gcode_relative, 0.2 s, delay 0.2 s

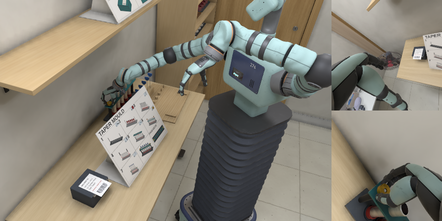R 533 -477 128, -1 0 -100, 80 -59 -1, 20, tips 14 24 104, 20 55 105, 5 57 105. L 440 114 551, 0 0 -100, -100 0 0, 81, tips 13 10 103, 18 -89 104, 3 -90 105. Base. Camera 949 742 1067, -43 -67 -61, -86 51 5

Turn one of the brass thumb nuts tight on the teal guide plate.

T1 G91 G1 X0.5 Y0.4 Z0.0 A0.2 B0.1 C-22.6 S6.6
T1 M100 (thumb) 0.1 -6.0 2.2
T1 M100 (index) 0.2 2.9 0.5
T1 M100 (middle) -0.2 2.8 1.4
T2 G91 G1 X0.3 Y0.1 Z-0.1
